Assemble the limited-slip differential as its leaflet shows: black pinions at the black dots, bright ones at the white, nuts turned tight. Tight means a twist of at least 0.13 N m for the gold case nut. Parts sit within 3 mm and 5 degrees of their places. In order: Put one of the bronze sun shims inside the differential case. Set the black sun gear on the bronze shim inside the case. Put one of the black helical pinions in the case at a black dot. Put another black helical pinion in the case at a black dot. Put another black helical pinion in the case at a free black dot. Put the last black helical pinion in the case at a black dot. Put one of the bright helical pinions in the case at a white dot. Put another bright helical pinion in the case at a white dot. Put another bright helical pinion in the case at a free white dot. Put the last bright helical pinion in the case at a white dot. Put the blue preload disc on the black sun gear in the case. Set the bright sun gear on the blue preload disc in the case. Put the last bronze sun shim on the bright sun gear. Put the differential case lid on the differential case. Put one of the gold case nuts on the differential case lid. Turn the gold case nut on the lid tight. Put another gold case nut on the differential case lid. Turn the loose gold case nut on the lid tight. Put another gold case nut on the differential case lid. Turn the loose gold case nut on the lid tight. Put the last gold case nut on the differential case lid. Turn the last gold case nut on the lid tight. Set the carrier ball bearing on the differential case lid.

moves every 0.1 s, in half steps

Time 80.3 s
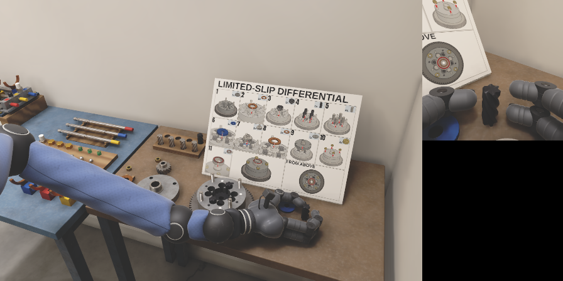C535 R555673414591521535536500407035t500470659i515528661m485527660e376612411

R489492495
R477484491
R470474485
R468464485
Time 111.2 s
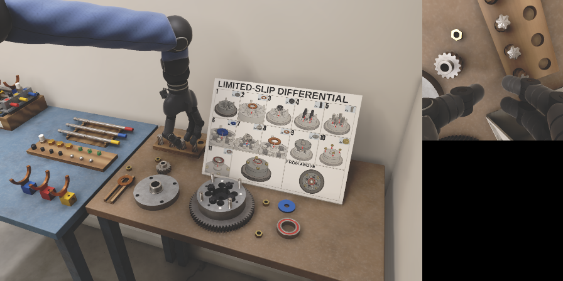C535 R468659480500600499574501568021t500478677i515521678m485521678e387537413

R539494560504492500500
R524494536
R512492515
R504494504502500500500
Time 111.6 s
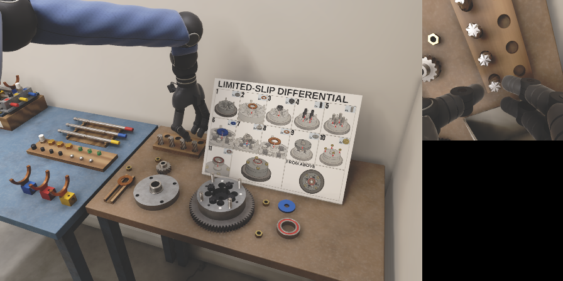C535 R474658490500600500571500570021t500478677i515521678m485521678e398540414

hold
hold
hold
hold
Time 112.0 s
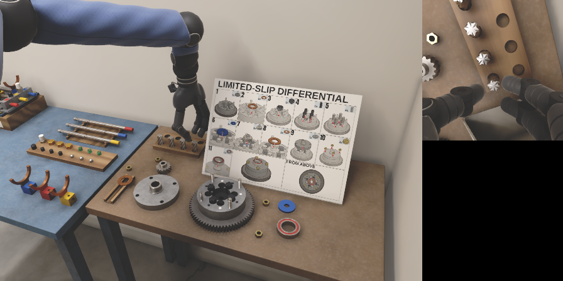C535 R475658490500600500571500570021t500478677i515521678m485521678e398540414

R500514496
R500532496
R500540496
R498532498
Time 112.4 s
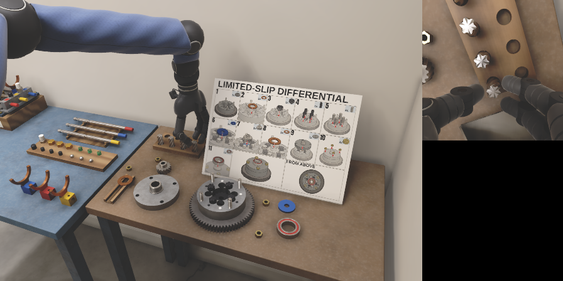C535 R475664490500600500571500570021t500478677i515521678m485521678e398544415

R498518496
hold
hold
hold
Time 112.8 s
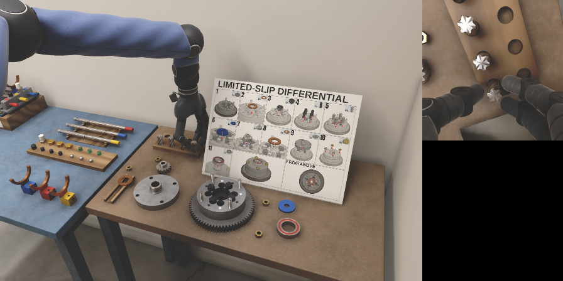C535 R475667490500600500571500570021t500478677i515521678m485521678e398545416

hold
Rt500505500i500495500m500495500
hold
Rt500505500i500495500m500495500
Rt500505500i500495500m500494500
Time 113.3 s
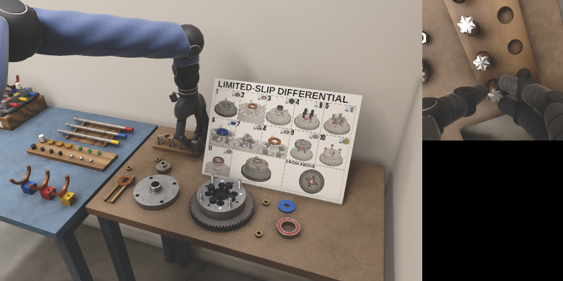C535 R475667490500600500571500570012t500482677i515517678m485517678e398545416

Rt500501500i500495500m500494500
Ri500495500m500499500
Rt500504498i500499499m500497498
Rt500509496i500498498m500496497
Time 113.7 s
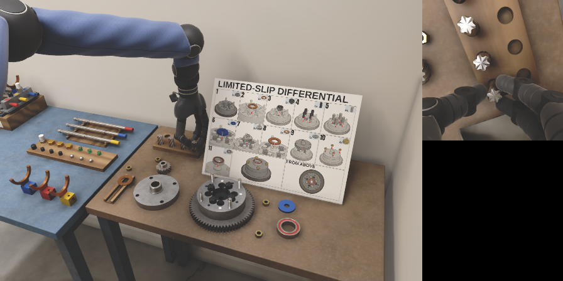C535 R475667490500600500571500570010t500482677i515513679m485515679e398545416

Rt500511496i500496498m500493497
Rt500508497i500496498m500494498
hold
Rm500493498
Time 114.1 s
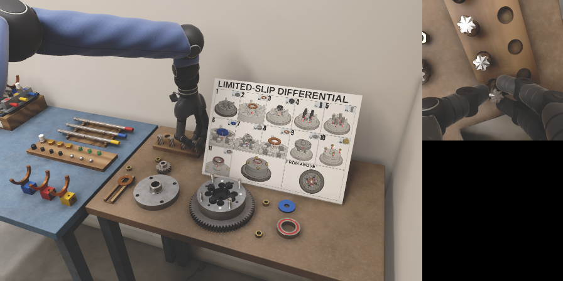C535 R475667490500600500571500570007t500485676i515514678m485516678e398545416

R498490496
R498482496
R498466498i500495498
R500446496t500507497m500492497e515474494
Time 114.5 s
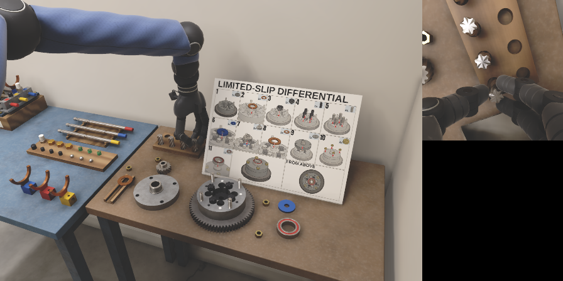C535 R474665490500600500571500570007t500485676i515514678m485515678e398544415

R491434477
R477436442t500508497m500491497
R472450409t500509497i500494498
R481466387498502500500e440472485
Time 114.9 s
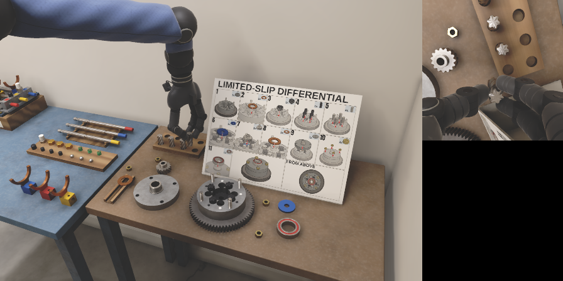C535 R472653482500600501571499570007t500485676i515513677m485515678e387534412

R507472382e464476488
R540466387e503462488
R563460396e537446486
R575456401498502500500e551452488
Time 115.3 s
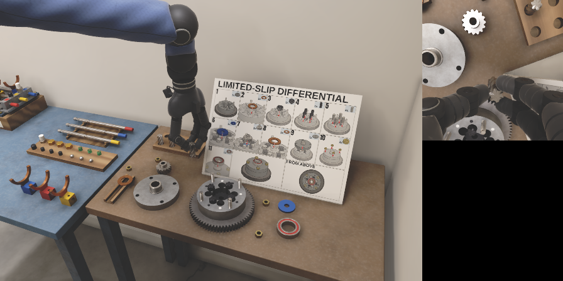C535 R477646457500600501572499570006t500485676i515513677m485515678e384524408

R580462404e552474496
R578478407e555494504
R568508420498502500500e553514510
R546544447e544536517
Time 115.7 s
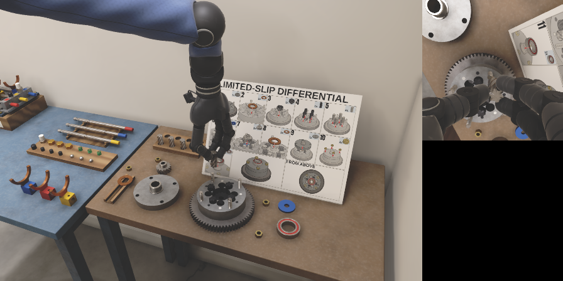C535 R493642438499600501573500569006t500485676i515513677m485515678e393520407

R523558471498502498500e528544519
R507548487e516540516
R499524494
hold
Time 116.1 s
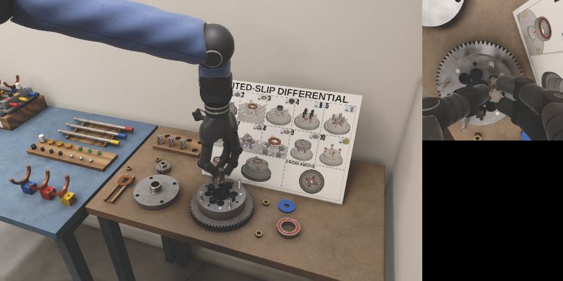C535 R496653435500600500573500568006t500485676i515513677m485515678e396527410

hold
R500496498
hold
R498500498502500498500
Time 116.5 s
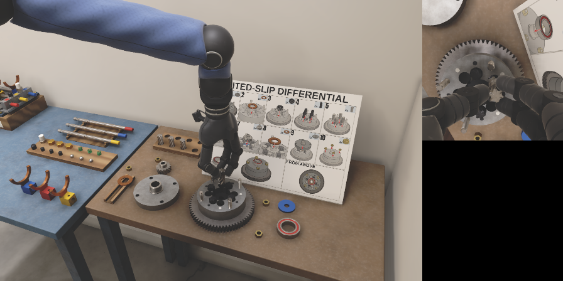C535 R497653435500600500573500568006t500485676i515513677m485515678e396527410

R496502496505500491500
R493504495505500489500
R493504495
R500504496
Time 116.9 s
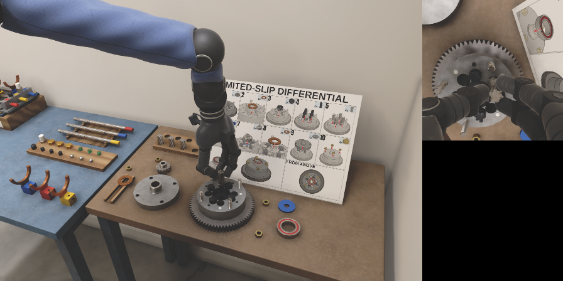C535 R496654434505600502573495568006t500485676i515513677m485515678e391529411

R502506498
R500506498
R498506498
R498504496
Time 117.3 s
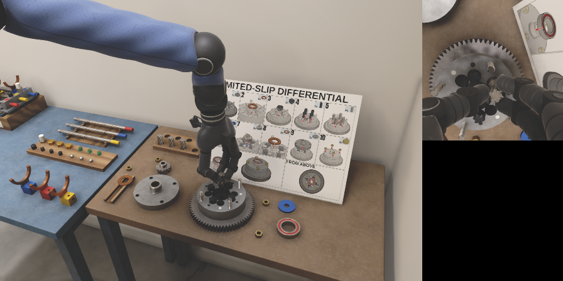C535 R496656434505600502573495568006t500485676i515513677m485515678e391530411

R498504496
R498504498
R498506498
hold
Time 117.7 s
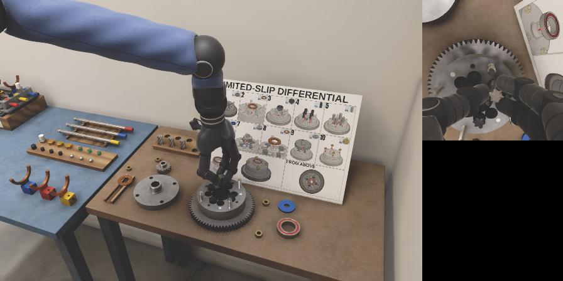C535 R496658434505600502573495568006t500485676i515513677m485515678e391532412

hold
R500496498
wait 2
Rt500504498i500497499m500496498
Rt500499500i500499500m500499500
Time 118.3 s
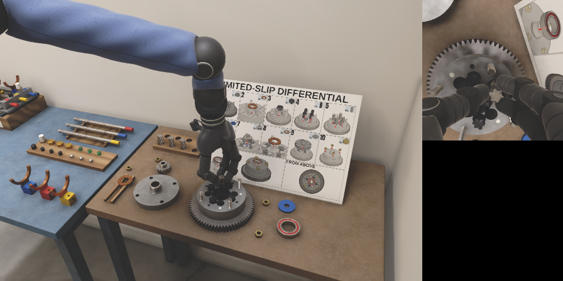C535 R496659434505600502573495568007t500485676i515513678m485515678e391532412

Rt500498500i500502500m500502500
Rt500498500i500503500m500503500
Rt500497500i500504500m500504500
Rt500495500i500506500m500505500
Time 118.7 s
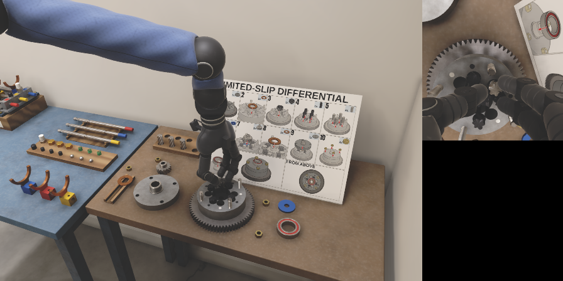C535 R496658434505600502573495568012t500482677i515516678m485517678e391532412

hold
hold
hold
hold
R498490496
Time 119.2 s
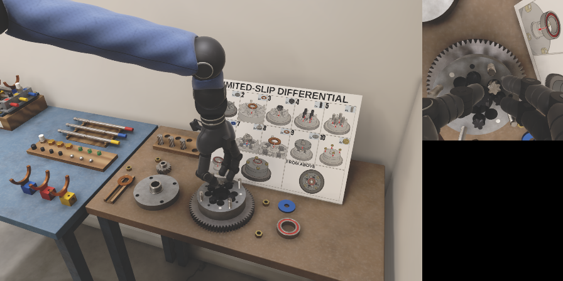C535 R496658434505600502573495568021t500477677i515521678m485521679e391532412

R498480496500500502500
R498460498
R500436498e511464489
R482440516500502500500e496464486
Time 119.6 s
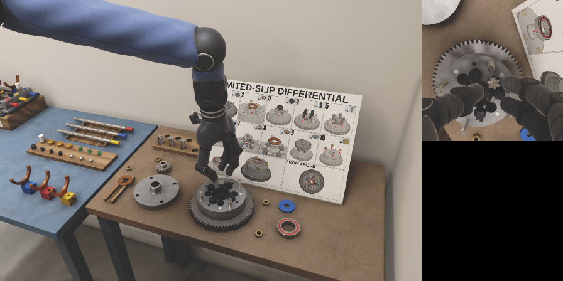C535 R496651435504600502573495568021t500477677i515521678m485521679e391527410

R447466546498504502500
R418496574498506502500
R409508585500508502500
R405510587500508502500e462508498
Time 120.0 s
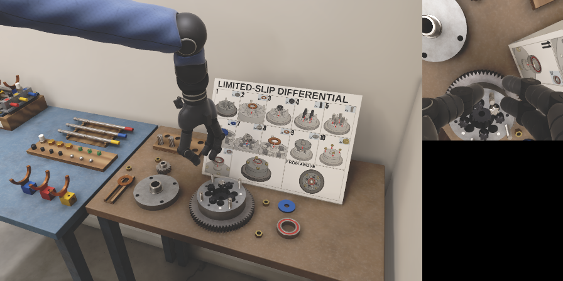C535 R482649448503600501576497565021t500477677i515521678m485521679e382525408

R407510585500506502500e470506497
R411508588500506502500e480510500
R420508592500508502500e494516505
R441506603500508502500e519518510
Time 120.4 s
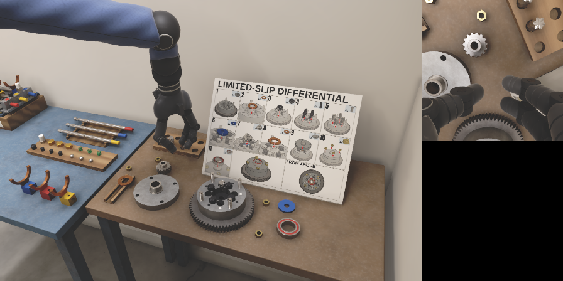C535 R466651464502600500579498561021t500477677i515521678m485521679e376526407

R472504612500508502500e561524519
R504508608502508502500e589530524
R524516590502508504500
R523522562
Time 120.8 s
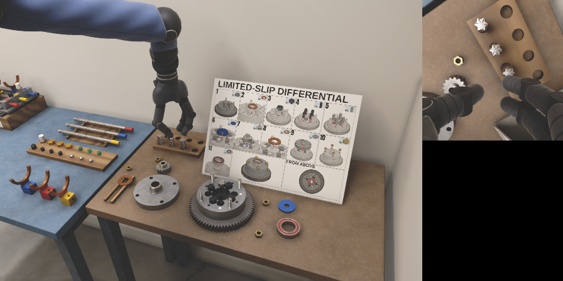C535 R462654489501600499583500556021t500477677i515521678m485521679e390531411

R514524531502504502500
R503518510
hold
hold
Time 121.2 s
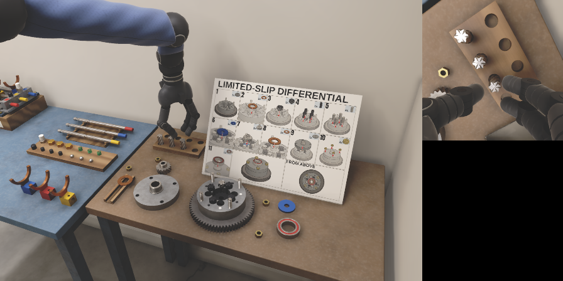C535 R464658494500600499584500555021t500477677i515521678m485521679e395535413

R502498496
hold
hold
R500514496
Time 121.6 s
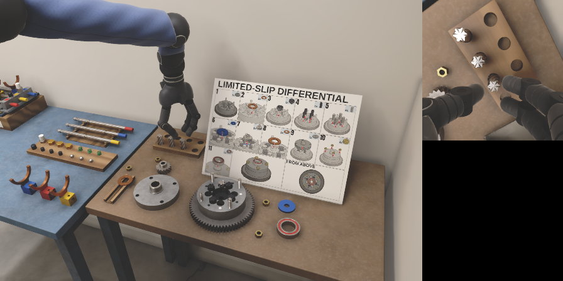C535 R464659494500600500584500555021t500477677i515521678m485521679e395535413

R500532496
R500538496
R498532498
R498516498
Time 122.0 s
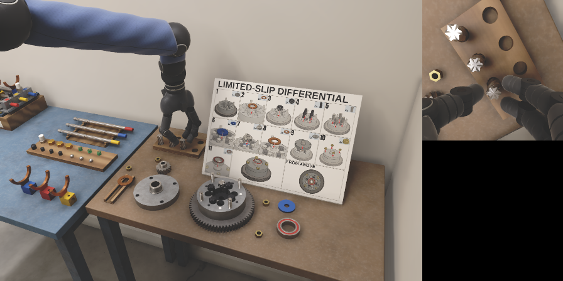C535 R464666494500600500584500555021t500477677i515521678m485521679e395540414

hold
hold
hold
hold
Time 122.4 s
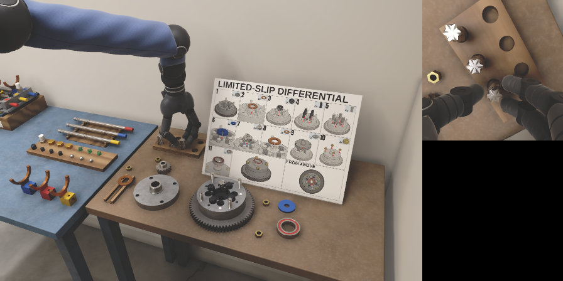C535 R464667494500600500584500555021t500477677i515521678m485521679e395540414

Rt500506500i500496501m500494500
hold
Ri500495500m500494500
Rt500506500i500494500m500494500
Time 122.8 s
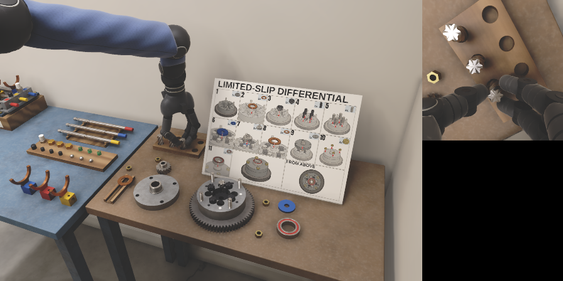C535 R464667494500600500584500555012t500483677i515517679m485516679e395540414

Rt500501499i500494499m500497499
Ri500494499m500499499
Rt500504498i500498499m500496498
Rt500509497i500497498m500494498
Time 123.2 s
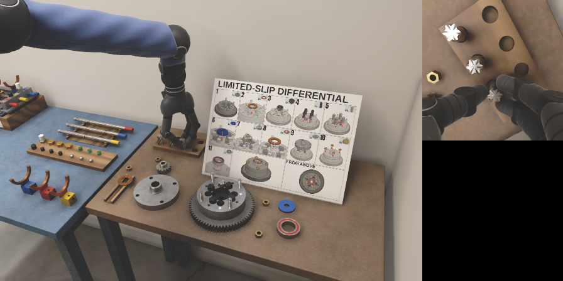C535 R464667494500600500584500555009t500483677i515514678m485515678e395540414

Rt500510497i500497498m500493498
Ri500495498
hold
hold
R498490496
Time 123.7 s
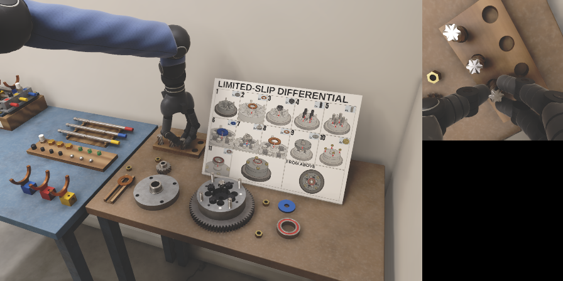C535 R464667494500600500584500555007t500485676i515515678m485515678e395540414

R498482496
R498466498
R500446498e517474494
R507440475502504500500
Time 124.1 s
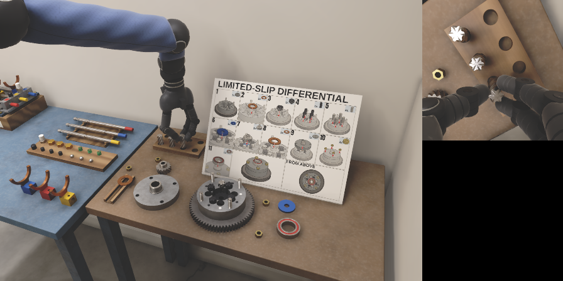C535 R464661494500600500584500555007t500485676i515515678m485515678e395536413

R521450435502510502500t500508497i500493497m500492497
R531464400500514502500t500509496i500492497m500491497
R536468387498514500500t500510496e483470488
R537470383498514498500e485470488
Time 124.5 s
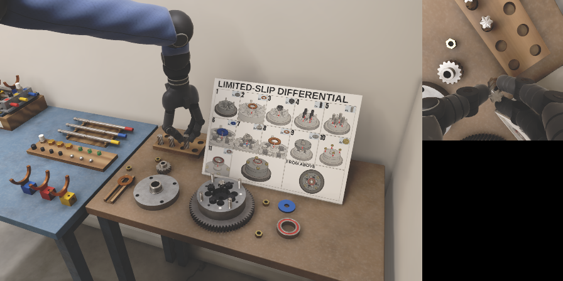C535 R470653477499600501588500547007t500485676i515514678m485514678e389527410

R539470381498514500500e490470487
R539470379498514500500e497472488
R541470379498516500500e501474490
R539472379498516500500e505478491
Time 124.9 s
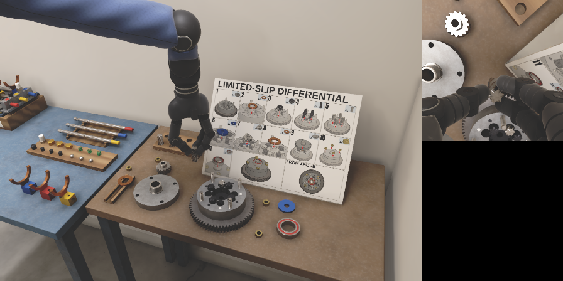C535 R478648452499600501593500538007t500485676i515514678m485514678e386519406

R541474379498516500500e511482493
R534494392498514498500e516496500
R526520413496516498500e521512508
R518536442496514500500
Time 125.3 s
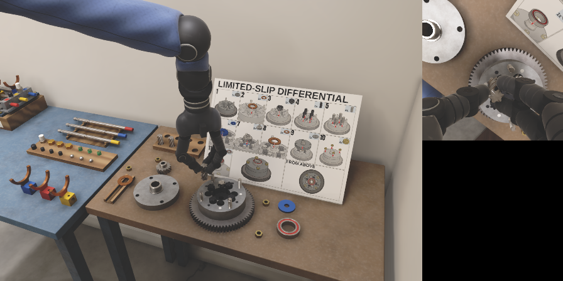C535 R485646432500600501596500529007t500485676i515514678m485514678e387516405

R509538473498510500500
R503524490
R498508496
hold
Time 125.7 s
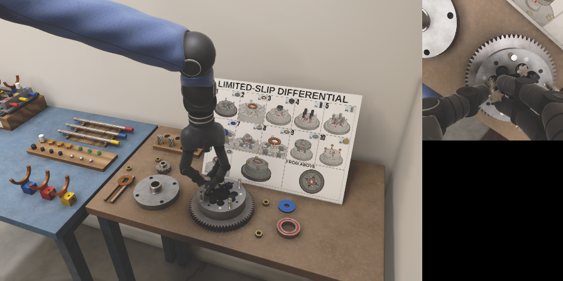C535 R487653427500600500597500523007t500485676i515514678m485514678e389519407

hold
hold
R500500498500500496500
R496504498501500492500
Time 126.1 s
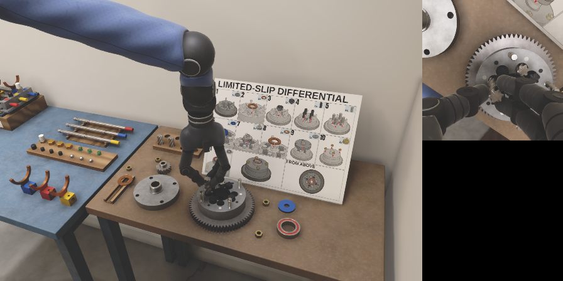C535 R487653427501600500597499523007t500485676i515514678m485514678e388520407

R494504499503500490500
R496504496
R500506496
R502508496
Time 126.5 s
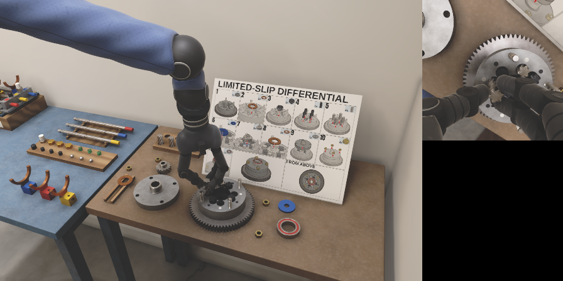C535 R487655427505600501597495523007t500485676i515514678m485514678e384522407

R500508498
R498506498
R498506498
R498506498
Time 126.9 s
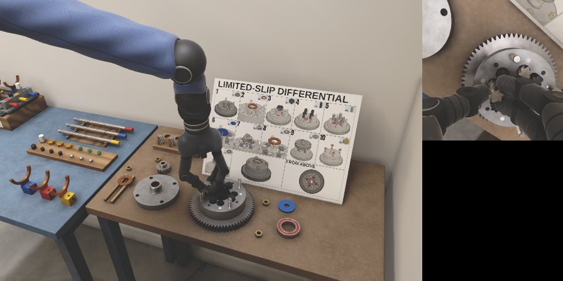C535 R487657427505600501597495523007t500485676i515514678m485514678e384524408

R498504498
hold
hold
hold
Rt500505498i500496498m500495498
